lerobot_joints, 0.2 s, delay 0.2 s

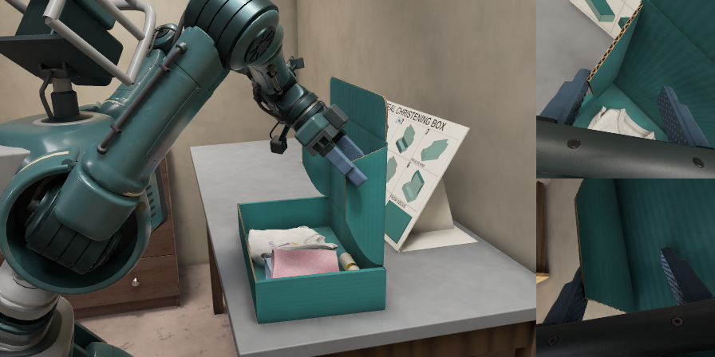R joints 141 10 -121 104 -86 83 114, 487 -89 249, 59 -39 -70, 54 84 -1, 70. L joints 139 39 -122 112 84 -81 93, 508 228 252, 58 30 -76, 46 -89 -1, 70. Torso joints 270. Base. Camera 148 -862 497, 22 93 -29, 97 -24 -4
{"right_j1.pos": 140.8, "right_j2.pos": 10.5, "right_j3.pos": -120.6, "right_j4.pos": 104.4, "right_j5.pos": -86.1, "right_j6.pos": 82.8, "right_j7.pos": 114.1, "right_grip.pos": 64, "left_j1.pos": 139.4, "left_j2.pos": 39.4, "left_j3.pos": -122.0, "left_j4.pos": 112.3, "left_j5.pos": 83.9, "left_j6.pos": -80.8, "left_j7.pos": 93.3, "left_grip.pos": 64, "t1.pos": 269.8, "forward.pos": 0.0, "left.pos": 0.0, "turn_left.pos": 0.0}

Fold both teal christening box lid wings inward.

{"right_j1.pos": 141.2, "right_j2.pos": 12.3, "right_j3.pos": -120.4, "right_j4.pos": 106.4, "right_j5.pos": -87.4, "right_j6.pos": 81.3, "right_j7.pos": 112.4, "right_grip.pos": 55, "left_j1.pos": 139.5, "left_j2.pos": 40.4, "left_j3.pos": -122.0, "left_j4.pos": 112.9, "left_j5.pos": 83.5, "left_j6.pos": -80.1, "left_j7.pos": 91.9, "left_grip.pos": 55, "t1.pos": 269.8, "forward.pos": 0.0, "left.pos": 0.1, "turn_left.pos": 0.0}
